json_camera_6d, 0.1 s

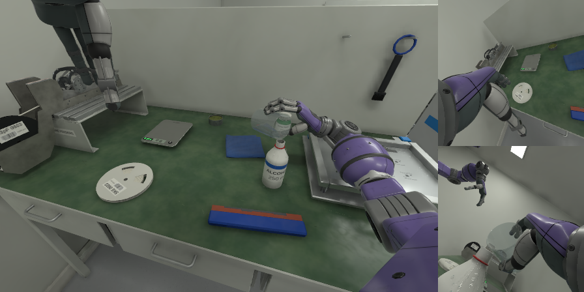R 158 -69 558, -93 19 31, -34 -77 -54, 68, tips 16 5 124, 21 88 125, 4 89 125, -12 85 122. L -155 -83 260, 0 82 57, 49 50 -72, 96, tips 15 12 123, 21 -106 124, 4 -106 125, -13 -107 122. Camera 465, 0 -82 -57
{"right": {"position": [0.158, -0.069, 0.558], "rotation": [-0.134, 0.613, -0.779, -0.340, -0.767, -0.544], "gripper": 0.068, "thumb": [0.016, 0.005, 0.124], "index": [0.021, 0.088, 0.125], "middle": [0.004, 0.089, 0.125], "ring": [-0.012, 0.085, 0.122]}, "left": {"position": [-0.155, -0.083, 0.260], "rotation": [0.873, -0.279, 0.400, 0.487, 0.497, -0.718], "gripper": 0.096, "thumb": [0.015, 0.012, 0.123], "index": [0.021, -0.106, 0.124], "middle": [0.004, -0.106, 0.125], "ring": [-0.013, -0.107, 0.122]}}

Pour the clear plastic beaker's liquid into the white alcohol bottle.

{"right": {"position": [0.158, -0.069, 0.558], "rotation": [-0.134, 0.613, -0.779, -0.340, -0.767, -0.544], "gripper": 0.053, "thumb": [0.016, 0.015, 0.124], "index": [0.021, 0.083, 0.125], "middle": [0.004, 0.086, 0.125], "ring": [-0.012, 0.084, 0.122]}, "left": {"position": [-0.155, -0.083, 0.260], "rotation": [0.873, -0.278, 0.400, 0.487, 0.497, -0.718], "gripper": 0.096, "thumb": [0.015, 0.012, 0.123], "index": [0.021, -0.106, 0.124], "middle": [0.004, -0.106, 0.125], "ring": [-0.013, -0.107, 0.122]}}
